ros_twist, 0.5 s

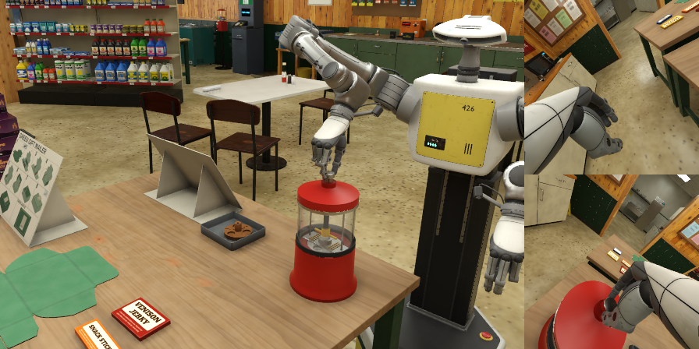R 589 -164 351, 0 1 -100, 100 -9 0, 13, tips 15 30 134, 16 71 135, 7 47 74, -11 44 66. L 600 275 204, 0 0 -100, -99 -17 0, 30, tips 15 -27 134, 25 -73 135, 7 -74 135, -11 -44 71. Base. Camera 1569 410 794, -72 -59 -37, -64 77 0

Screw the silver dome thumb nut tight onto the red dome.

right_twist: {linear: {x: 0.002, y: 0.000, z: 0.000}, angular: {x: -0.01, y: -0.01, z: -1.91}}
right_gripper: {position: 0.000}
right_thumb: {thumb_x: 0.000, thumb_y: 0.003, thumb_z: 0.001}
right_index: {index_x: 0.000, index_y: 0.000, index_z: 0.000}
right_middle: {middle_x: 0.000, middle_y: 0.000, middle_z: -0.009}
right_ring: {ring_x: 0.000, ring_y: 0.003, ring_z: -0.009}
left_twist: {linear: {x: 0.000, y: 0.002, z: -0.001}, angular: {x: 0.00, y: 0.00, z: 0.00}}
left_gripper: {position: 0.030}
left_thumb: {thumb_x: 0.000, thumb_y: 0.000, thumb_z: 0.000}
left_index: {index_x: 0.000, index_y: 0.000, index_z: 0.000}
left_middle: {middle_x: 0.000, middle_y: 0.000, middle_z: 0.000}
left_ring: {ring_x: 0.000, ring_y: 0.000, ring_z: 0.000}
cmd_vel: {linear: {x: 0.000, y: 0.000}, angular: {z: 0.000}}
